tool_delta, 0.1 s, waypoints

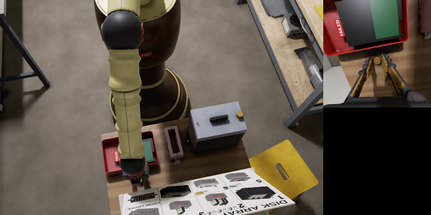R -110 1237 262, 0 100 1, 100 0 4, 31. Base. Camera 1260, -1 90 43, 100 2 0

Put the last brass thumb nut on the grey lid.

R501500500500499500481 B500499500
